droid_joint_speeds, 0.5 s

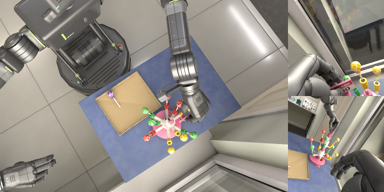R joints 141 73 -101 71 148 -85 -45, 501 -393 1061, 7 45 -89, 51 75 42, 34, tips 15 22 125, 23 71 126, 6 71 126, -10 40 66, -21 39 59. L joints 141 16 -115 58 109 -59 47, 712 67 1048, 7 -24 -97, -100 -3 -6, 0, tips 15 -39 124, 24 -53 125, 6 -54 125, -10 -42 56, -22 -42 51. Torso joints 128. Camera 667 -87 1899, -13 10 -99, 67 74 -1

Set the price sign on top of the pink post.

[0.01, 0.00, 0.00, 0.00, 0.00, 0.00, 0.01, 0.64, 0.000, 0.000, 0.000, 0.000, 0.000, 0.000, 0.000, 0.000, 0.000, 0.000, 0.000, 0.000, 0.000, 0.000, 0.000, 0.00, -0.27, 0.21, -0.47, 0.21, -0.34, -0.41, 1.00, 0.000, 0.000, 0.000, 0.000, 0.000, 0.000, 0.000, 0.000, 0.000, 0.000, 0.000, 0.000, 0.000, 0.000, 0.000, -0.001]
